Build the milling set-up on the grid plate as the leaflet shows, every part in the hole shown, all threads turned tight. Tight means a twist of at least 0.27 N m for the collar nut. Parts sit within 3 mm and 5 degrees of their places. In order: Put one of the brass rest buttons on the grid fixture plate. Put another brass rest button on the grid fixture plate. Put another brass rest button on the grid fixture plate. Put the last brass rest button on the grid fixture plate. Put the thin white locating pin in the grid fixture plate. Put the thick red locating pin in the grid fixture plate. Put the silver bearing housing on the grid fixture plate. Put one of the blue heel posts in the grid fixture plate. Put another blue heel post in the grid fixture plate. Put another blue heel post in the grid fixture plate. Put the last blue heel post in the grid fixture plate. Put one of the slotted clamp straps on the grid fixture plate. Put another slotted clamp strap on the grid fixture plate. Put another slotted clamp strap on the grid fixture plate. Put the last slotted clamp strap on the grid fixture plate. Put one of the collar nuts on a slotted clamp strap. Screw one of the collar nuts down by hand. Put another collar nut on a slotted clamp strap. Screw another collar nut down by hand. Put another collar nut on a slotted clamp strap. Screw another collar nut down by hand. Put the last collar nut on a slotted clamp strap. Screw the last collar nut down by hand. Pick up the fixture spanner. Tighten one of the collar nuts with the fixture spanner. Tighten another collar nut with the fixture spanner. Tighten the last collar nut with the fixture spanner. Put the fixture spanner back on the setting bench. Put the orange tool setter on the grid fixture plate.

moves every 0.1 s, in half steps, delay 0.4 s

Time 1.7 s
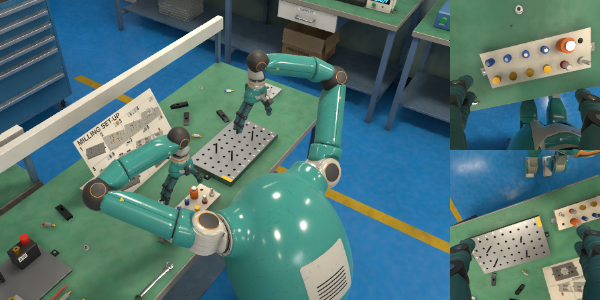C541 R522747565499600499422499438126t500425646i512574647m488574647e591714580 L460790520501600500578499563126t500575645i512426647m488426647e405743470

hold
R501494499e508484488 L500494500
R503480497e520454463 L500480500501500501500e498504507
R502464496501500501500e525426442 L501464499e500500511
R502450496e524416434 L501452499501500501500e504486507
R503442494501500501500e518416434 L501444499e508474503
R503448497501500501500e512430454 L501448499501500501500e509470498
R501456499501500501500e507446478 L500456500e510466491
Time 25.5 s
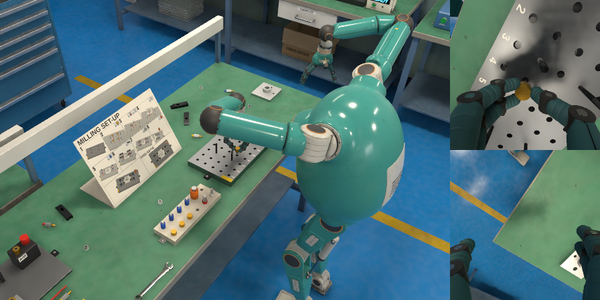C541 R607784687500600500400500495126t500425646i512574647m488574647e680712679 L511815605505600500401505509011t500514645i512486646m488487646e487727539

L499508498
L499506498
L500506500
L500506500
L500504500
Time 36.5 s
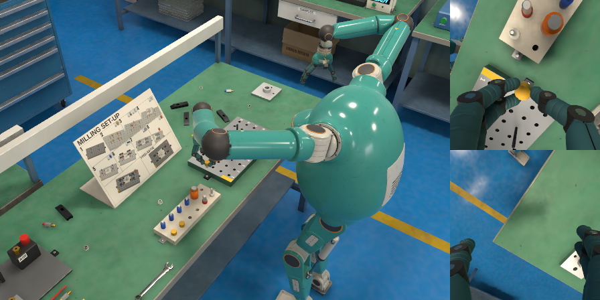C541 R607784687500600500400500495126t500425646i512574647m488574647e680712680 L481800570505600499401505511011t500514645i512486647m488487646e490719500

L529508600502500501500e507512594
L529532590
L525552576
L514566548
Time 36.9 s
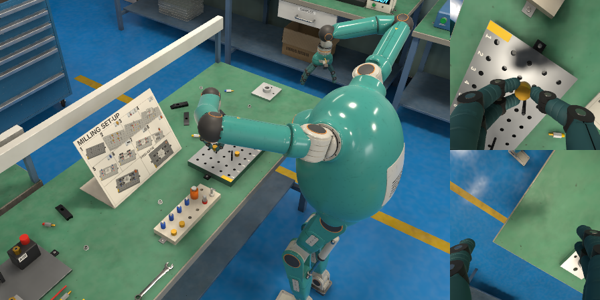C541 R607784687500600500400500495126t500425646i512574647m488574647e680712680 L488800593505600499401505510011t500514645i512486647m488487646e487720522

L504562520
L501538504
hold
hold
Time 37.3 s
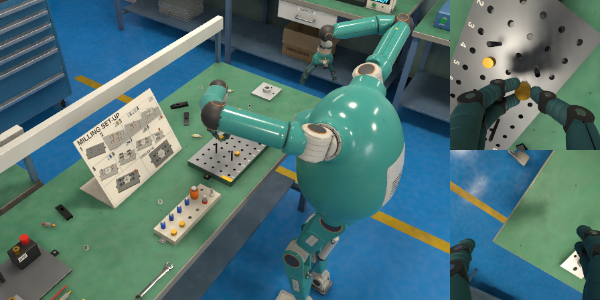C541 R607784687500600500400500495126t500425646i512574647m488574647e680712680 L494806613505600499401505510011t500514645i512486647m488487646e489725542

hold
L498500501
L496502501
L494504502
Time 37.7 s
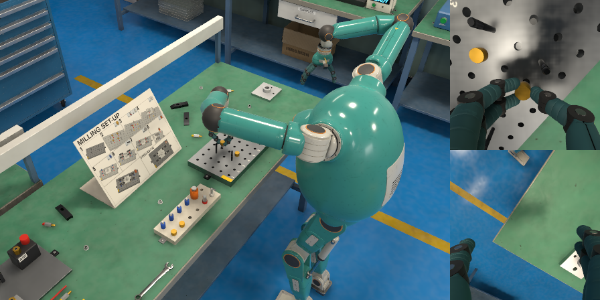C541 R607784687500600500400500495126t500425646i512574647m488574647e680712679 L495815616505600499401505510011t500514645i512486647m488487646e489731546

L496506499500498500500
L500506500
L500506500
L500506500
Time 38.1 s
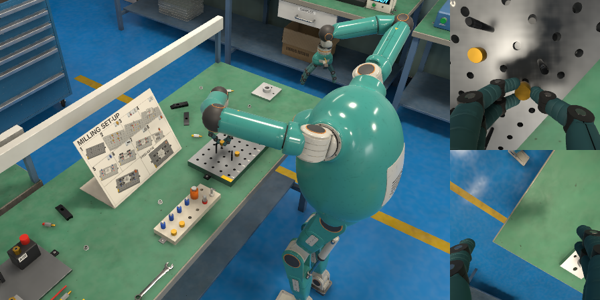C541 R607784687500600500400500495126t500425646i512574647m488574647e680712679 L495816616505600500401505510011t500514645i512486647m488487646e489731546

L500506500
L500504500
L500504500
L499508498
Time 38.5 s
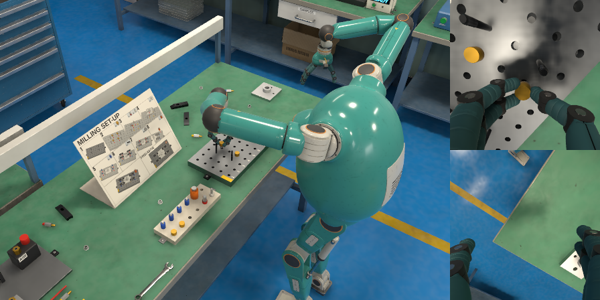C541 R607784687500600500400500495126t500425646i512574647m488574647e680712679 L494817616505600500401505509011t500514645i512486647m488487646e489732546

L499510498
L500500500
hold
L500500500
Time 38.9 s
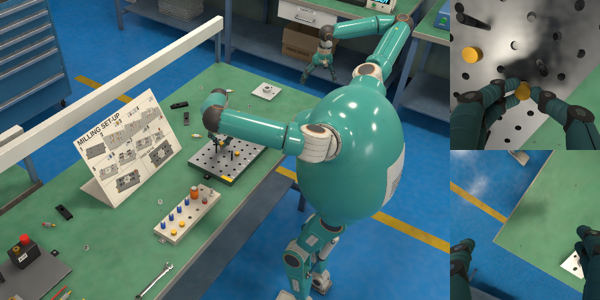C541 R607784687500600500400500495126t500425646i512574647m488574647e680712679 L494817616504600500401504509010t500514645i512486647m488487646e489732546

hold
hold
hold
L500490500
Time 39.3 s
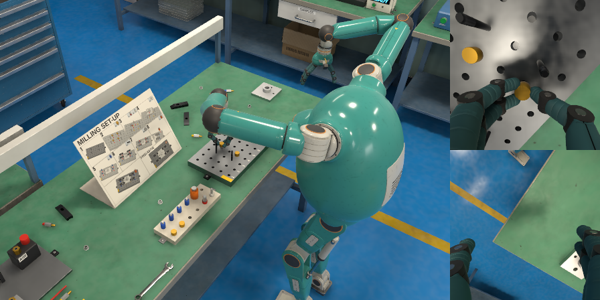C541 R607784687500600500400500495126t500425646i512574647m488574647e680712680 L494818616505600500401505509010t500514645i512486647m488487646e489732546

L500482500
hold
hold
L500500500
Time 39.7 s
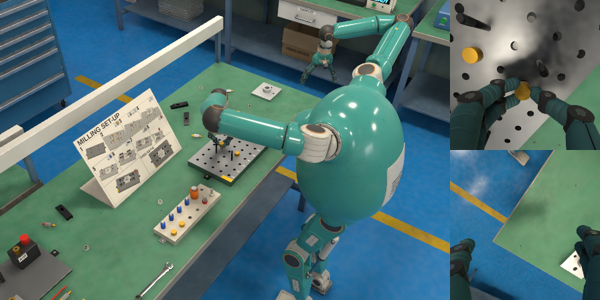C541 R607784687500600500400500495126t500425646i512574647m488574647e680712679 L494817616505600500401505509010t500514645i512486647m488487646e489732546

hold
hold
L502502499i500512495m500509496
L501504498
L499506498
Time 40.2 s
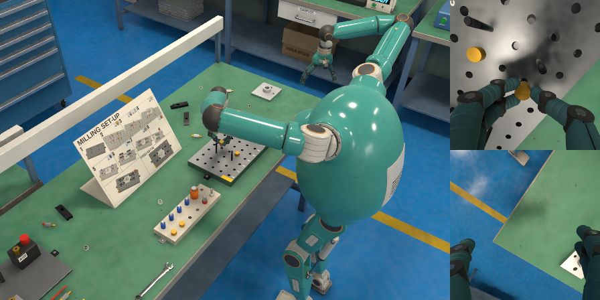C541 R607784687500600500400500495126t500425646i512574647m488574647e680712679 L494815616505600500401505509010t500514645i512486647m488487646e489731546

L500506500
L500506500
L500506500
L500506500
L500504500
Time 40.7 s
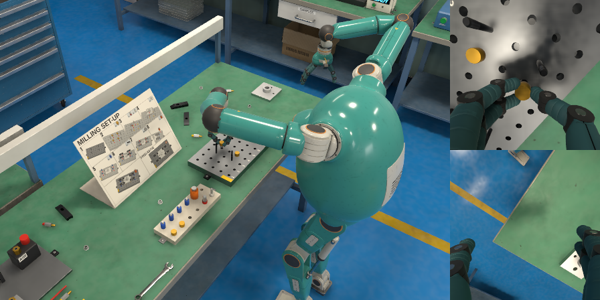C541 R607784687500600500400500495126t500425646i512574647m488574647e680712679 L494816616504600500401504509010t500514645i512486647m488487646e489731546

L500504500
L500506500
L500508500
L500508500
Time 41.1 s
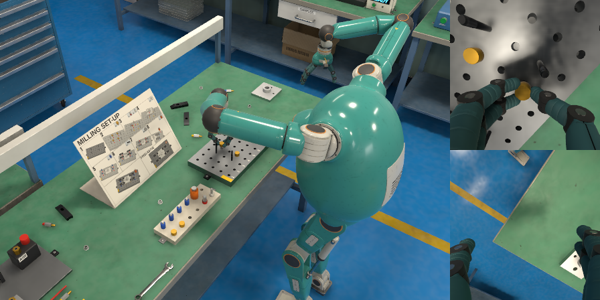C541 R607784687500600500400500495126t500425646i512574647m488574647e680712679 L494817616505600500401505509010t500514645i512486647m488487646e489732546

L500508500
L500508500
L500506500
L500504500
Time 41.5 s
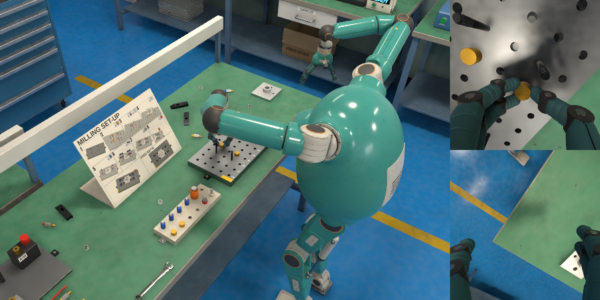C541 R607784687500600500400500495126t500425646i512574647m488574647e680712679 L494819616505600500401505509010t500514645i512486647m488487646e489733546

hold
L500504500
hold
L500504500
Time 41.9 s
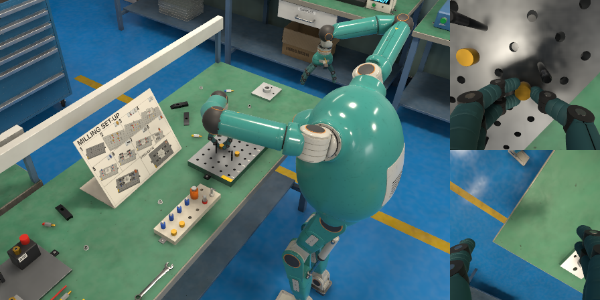C541 R607784687500600500400500495126t500425646i512574647m488574647e680712679 L494820616505600500401505509010t500514645i512486647m488487646e489734547

hold
L500506500
hold
L500500500
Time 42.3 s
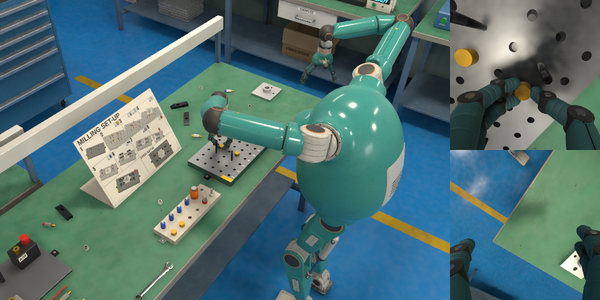C541 R607784687500600500400500495126t500425646i512574647m488574647e680712679 L494821616504600500401504509010t500514645i512486647m488487646e489734547

hold
hold
hold
hold
hold
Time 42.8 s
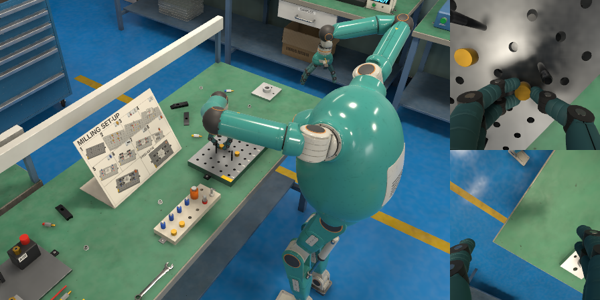C541 R607784687500600500400500495126t500425646i512574647m488574647e680712680 L494821616504600500401504509010t500514645i512486647m488487646e489734547

Lt500493497i500507497m500505498
Lt500499500i500501500m500501500
Lt500501500i500499500m500499500
Lt500502500i500498500m500498500
Lt500504500i500497500m500497500
Lt500507500i500494500m500494500
Lt500510500i500492500m500490500
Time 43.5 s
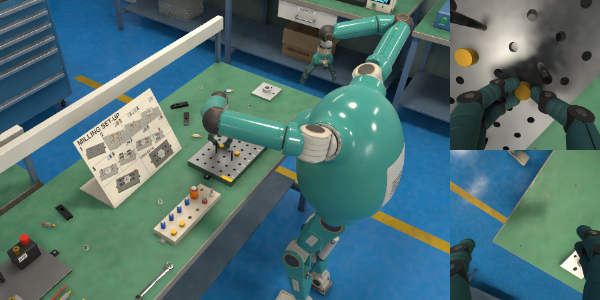C541 R607784687500600500400500495126t500425646i512574647m488574647e680712679 L494821616504600500401504509011t500515645i512485647m488487646e489734547

Lt500510500i500494500m500493500
Lt500508500i500497500m500497500
hold
hold
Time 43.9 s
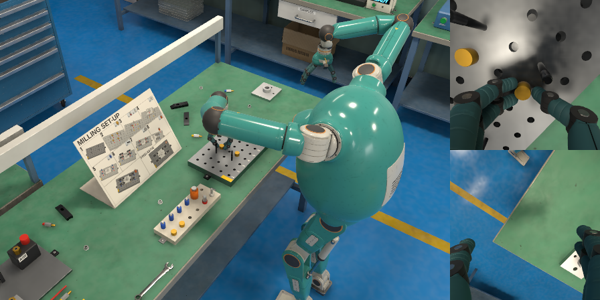C541 R607784687500600500400500495126t500425646i512574647m488574647e680712679 L494821616504600500401504509018t500518645i512482647m488483646e489734547

hold
L500472500t500500501
L499440496
L494424479t500497500
